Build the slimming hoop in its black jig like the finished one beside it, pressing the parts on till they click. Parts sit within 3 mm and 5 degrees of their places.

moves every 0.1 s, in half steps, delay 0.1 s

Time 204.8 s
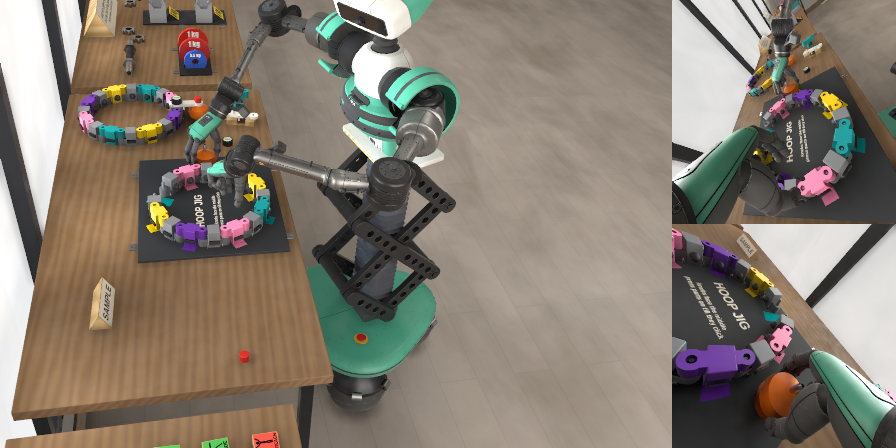C538 R424785687499600498423498436058t515510624i524584625m506583625r490542556l478541551e470708780 L456757603500600501556501417045t516483624i524424625m506424625r490460566l479461559e548713565

hold
R502500501
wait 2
R500502500t500515499i499493500m500492499
Rt500501500i500500501m500499500
Rt500499500i500501500m500501500
Rt500499500i500502500m500502500
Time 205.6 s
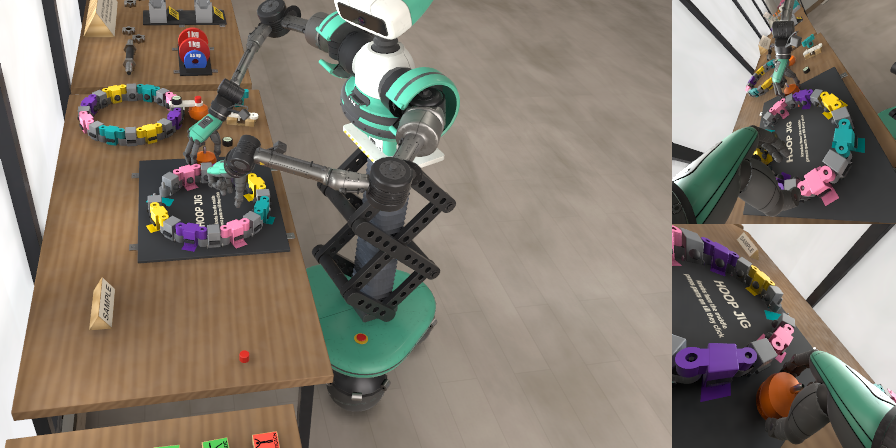C538 R424786687499600498423498436060t515509624i524584626m506584625r490542556l478541551e469709780 L456757603500600501556501417045t516483624i524424625m506424625r490460566l479461559e549713565

Rt500499500m500502500
Rt500498500i500503500m500503500
Rt500492500i500508500m500508500r500500503l500499503
Rt500492500r500499504
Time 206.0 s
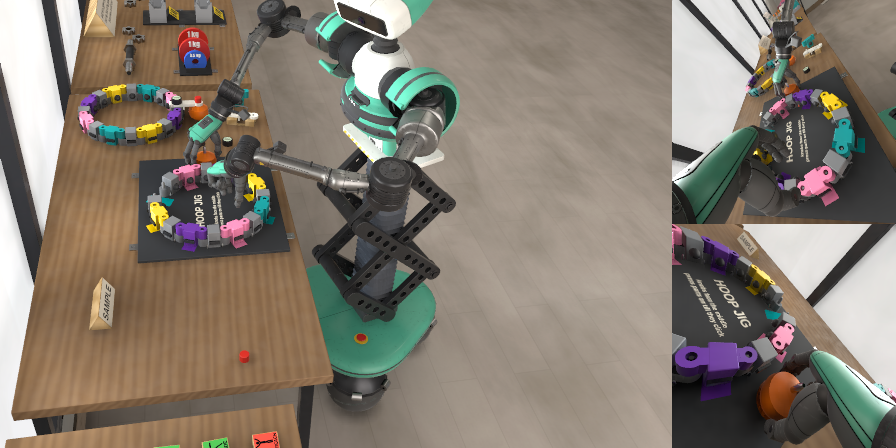C538 R424786687499600498423498436064t515507624i524587626m506586625r490542556l478541551e469709780 L456757603500600501556501417045t516483624i524424625m506424625r490460566l479461559e549713565

Rt500495500r500498507l501498506
hold
R502486501r500500504l500500503 L506500490500492500500
R502460501r500500502l500500502 L516500470500480500500
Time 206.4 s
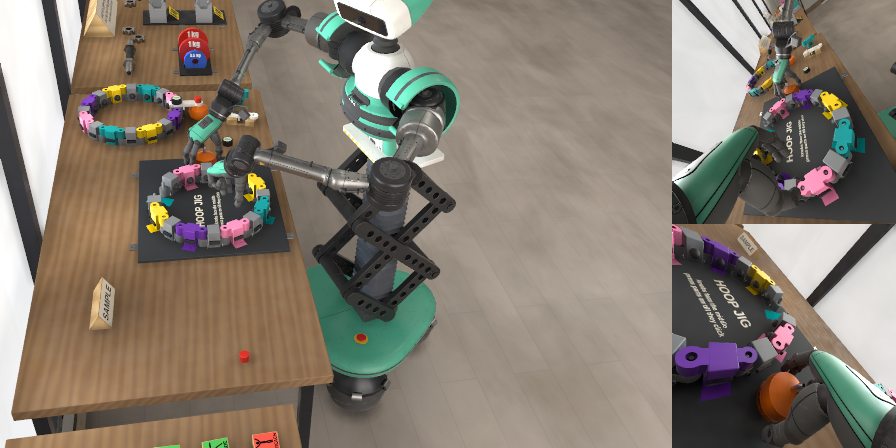C538 R424786687499600498423498436079t515500624i524594626m506593625r490540563l479539557e469709780 L456757603500600501556501417045t516483624i524424625m506424625r490460566l479461559e549713565

R500428506500502500500t500506500i500497500m500494500r500500503l500500502 L529498443500464500500
R500402515500506500500t500512500i500491500m500489500 L542498420500448500500
R502408544501520498500t500512500i500490500m500488500l501500501 L549498408500440500500
R503440581503538499500t500504500i500491500m500495500 L551498404500438500500
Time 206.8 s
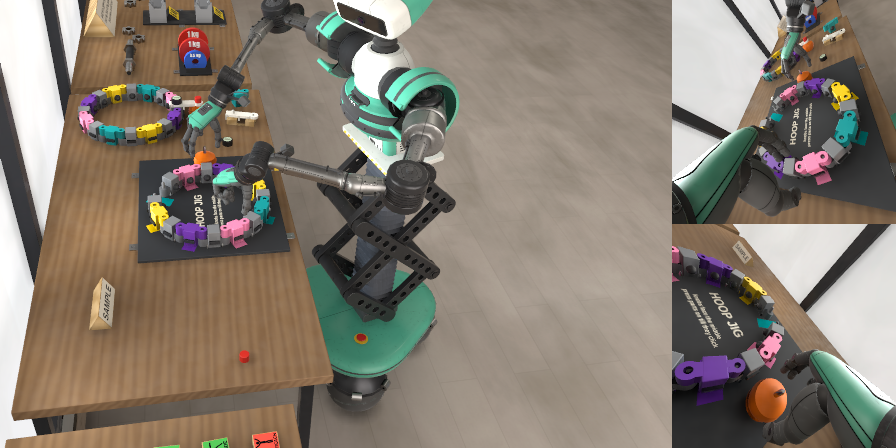C538 R424773688499600498422498438068t515505624i524590626m506588625r490541566l478539559e473706783 L462757592500600501574501433045t516483624i524424625m506424625r490460566l479461559e560712561

R503472608503552499500t500503500i500497500m500497500 L544500416500446500500
R504490622501558498500t500499500i500501500m500499500 L533500438500460500500
R507500625501558498500t500507499i500498499m500495499r500500499l500500499 L519500462498474499500
R509502626501558498500t500501500i500498500m500499500r500499500l500499500e583498541 L508498484
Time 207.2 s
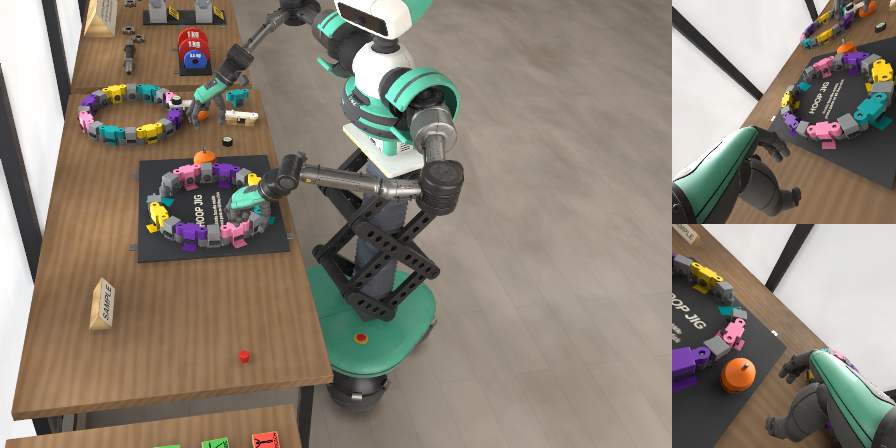C538 R425764709499600498406499467055t515511624i524583626m506581625r490541566l479539559e487704794 L471757575499600501594501466045t516483624i524424625m506424625r490460566l479461559e577710559

R511502625503558499500t500508499i500496499m500496499r500500499l500500499e583504535 L501500496500498500500
R514502624503558499500t500499500i500499500m500502500r500500501l500500501 L500500500
R516502622501560498500r499500500
R520500624501558498500r500500501
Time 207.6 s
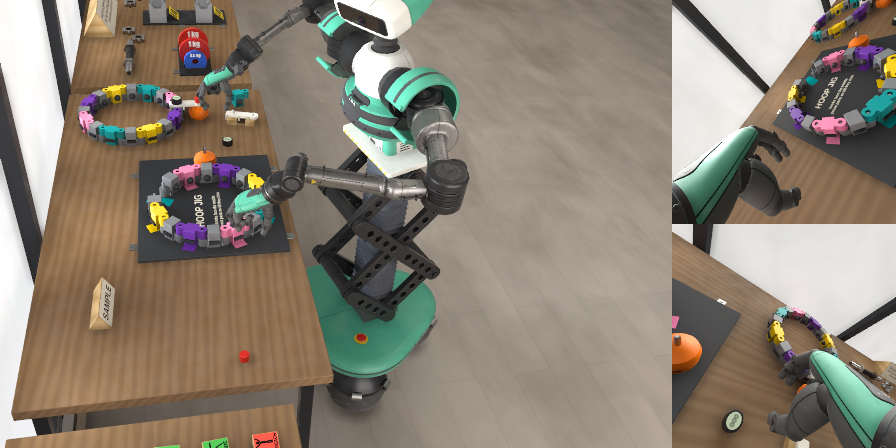C538 R427764735499600499400499509047t515517624i524579625m506578625r490540566l479539559e504704802 L472757573499600501596501471045t516483624i524424625m506424625r490460566l479461559e578709560

R523500623503558499500
R525502624503558499500e566502507
R527502622501560498500r500500499e561506503
R530500621501560498500e556502500 Le500492500
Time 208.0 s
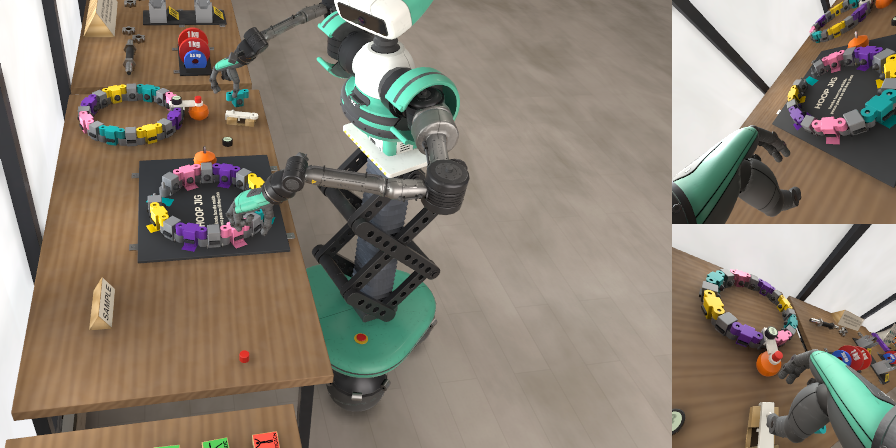C538 R433764765499600499416500554051t515514624i524580625m506580625r490540567l479539560e523703804 L472757573499600501596501471045t516483624i524424625m506424625r490460566l479461559e578709560

R533506618501558498500e546502497
R533516612501554498500
R528532588501544498500
R515542549503526499500
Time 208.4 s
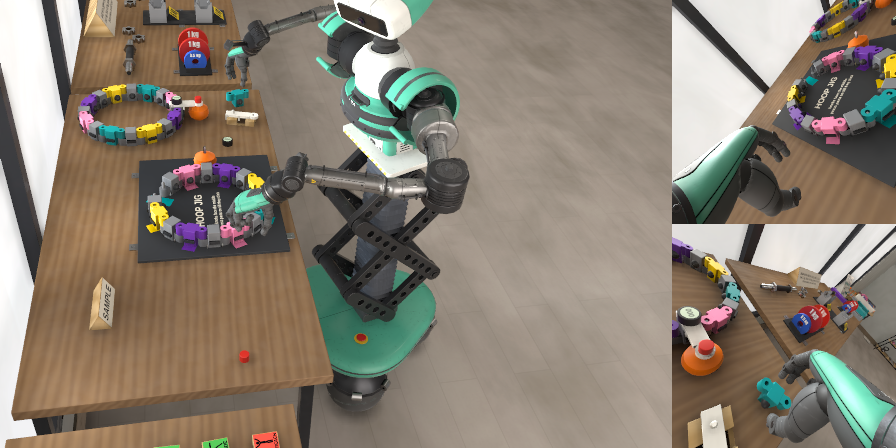C538 R439766786500600498441501581051t515514624i524580625m506580625r490540566l479539560e531704804 L472757573500600501596501471045t516483624i524424625m506424625r490460566l479461559e578709559

R505540519503510499500
hold
R500504500
hold
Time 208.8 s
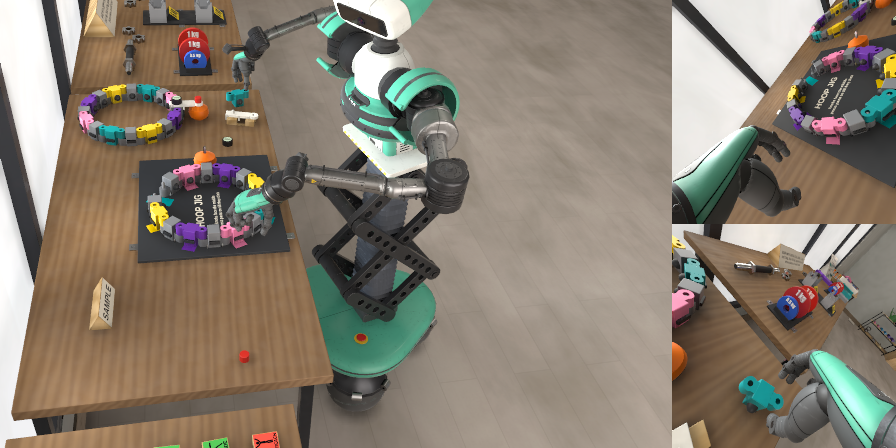C538 R441773793500600499451501587051t515514624i524580625m506580625r490540566l479539560e531703804 L472757573499600501596501471045t516483624i524424625m506424625r490460566l479461559e578709559

hold
hold
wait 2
R486518497
R473536492
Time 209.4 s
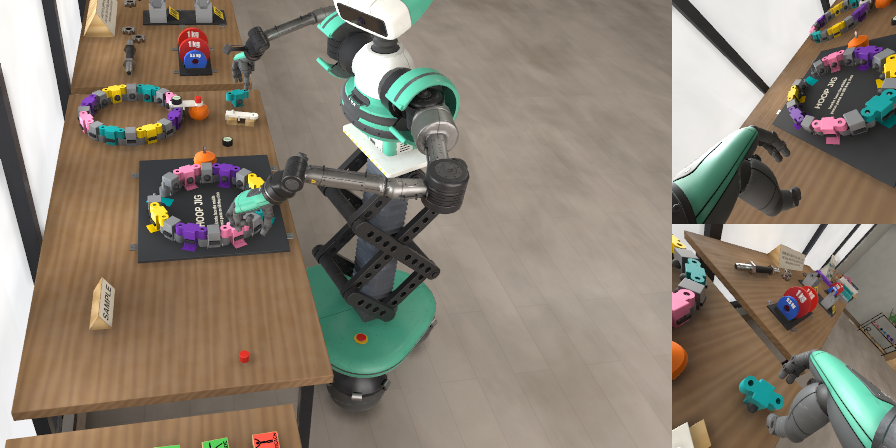C538 R441773793500600499451501587051t515514624i524580625m506580625r490540566l479539560e531703804 L472757573500600501596501471045t516483624i524424625m506424625r490460566l479461559e578709559

R475544492
R488540497502500501500e474508501
R498524499e489508500
hold
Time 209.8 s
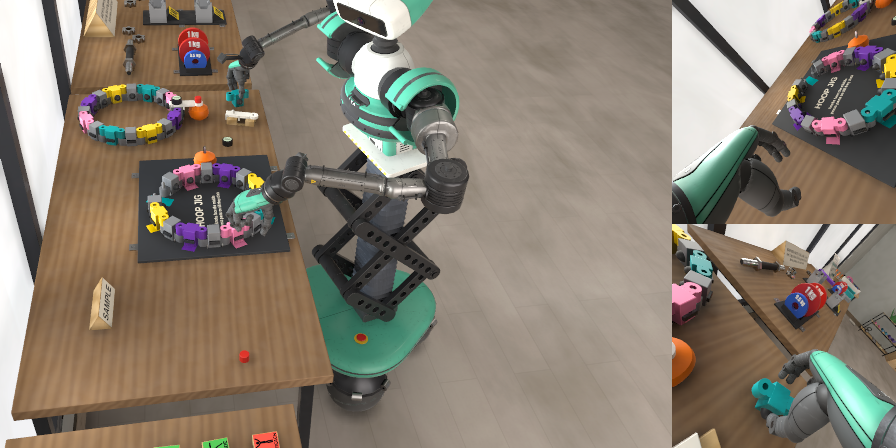C538 R437782792500600500451500587051t515514624i524580625m506580625r490540566l479539560e523704804 L472757573500600501596501471045t516483624i524424625m506424625r490460566l479461559e578708559

hold
Rt500503500i500497500m500498500
Rt500508500i500492500m500492500
Rt500512500i500488500m500488500
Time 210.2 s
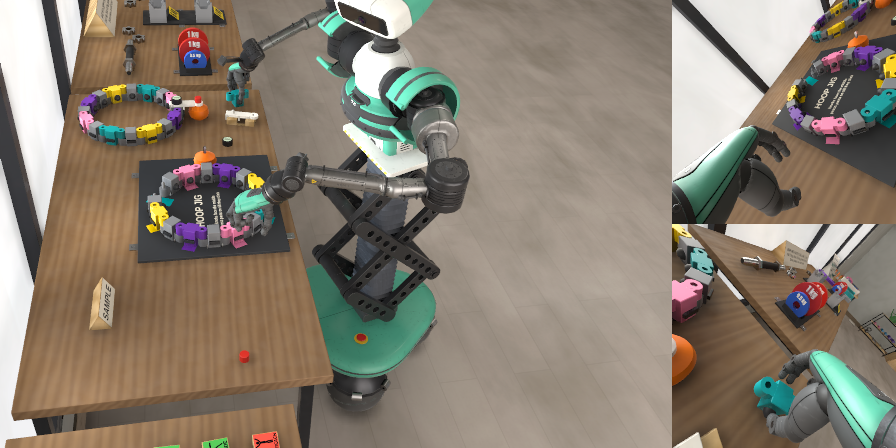C538 R437782792500600500451500587050t515514624i524579625m506580625r490540566l479539560e523705804 L472757573499600501596501471045t516483624i524424625m506424625r490460566l479461559e578708559

Rt500511500i500488500m500489500
Rt500510500i500488500m500489500
R500500500t501502499i500498499m500499499
Rt502512497i499496498m500497498r500500498l500500498
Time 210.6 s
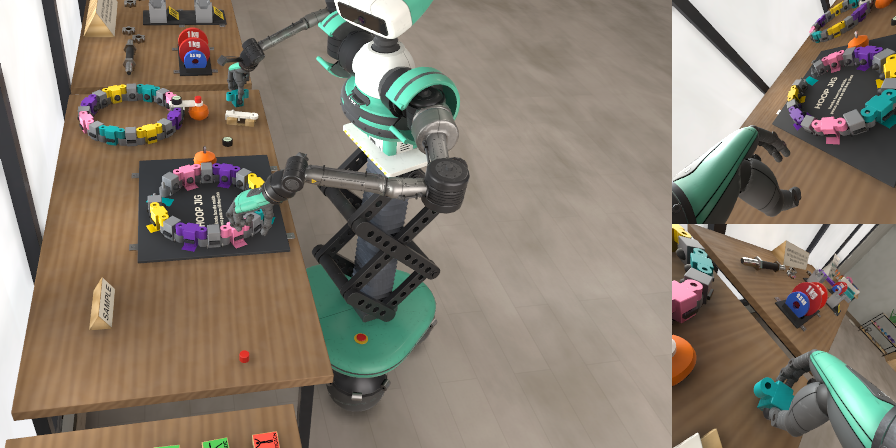C538 R437782792500600500451500587032t514521625i524568626m506568626r490540566l479539560e523705804 L472757573499600501596501471045t516483624i524424625m506424625r490460566l479461559e578708559

Rt502522494i498492497m500494497r500500497l501500497
Rt502523494i498490497m500491497r500500497
Rt502523494i498487497m499489497r500500497l501501497
Rr500500497
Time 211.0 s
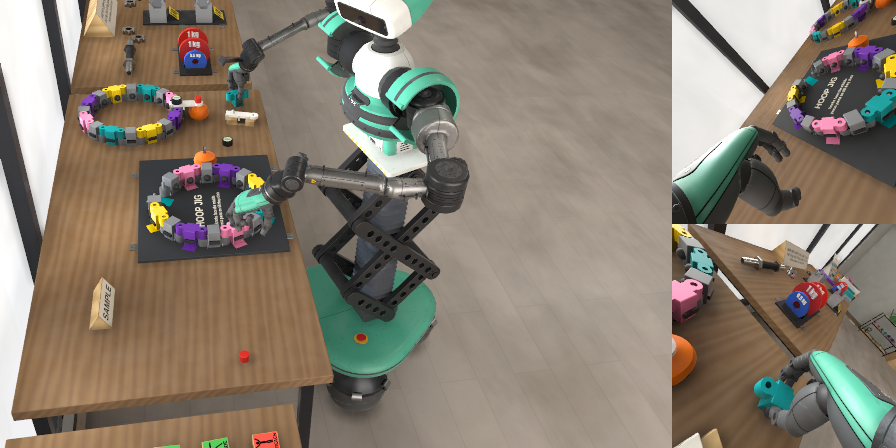C538 R437782792500600500451500587031t515524624i524569625m507570625r490540563l479539557e523705804 L472757573499600501596501471045t516483624i524424625m506424625r490460566l479461559e578708559

Ri499487497r500500497l500500498
Rr500500497l500500498
R500496500
R500476500m500490496r500501497l500501498
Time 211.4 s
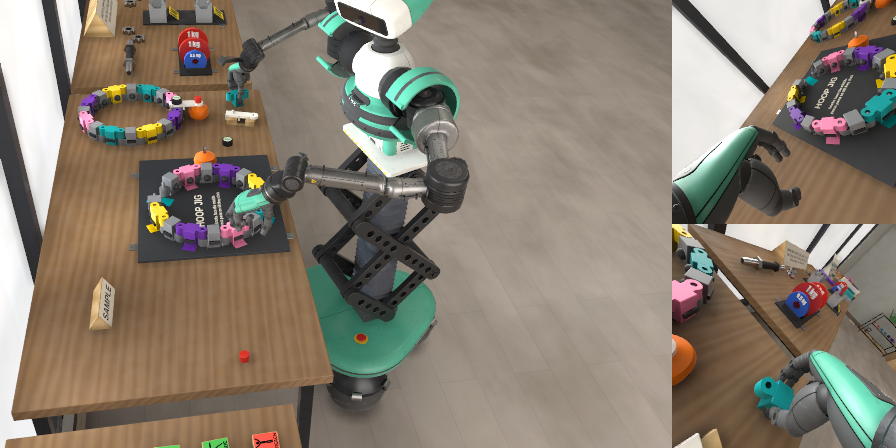C538 R437782792500600500451500587030t515523624i524569626m506569625r490540560l479540554e523705804 L472757573499600501596501471045t516483624i524424625m506424625r490460566l479461559e578708559

R500450500
R499418491
R495400479500496500500r499501499l500501499e515504500
R488412444500490500500
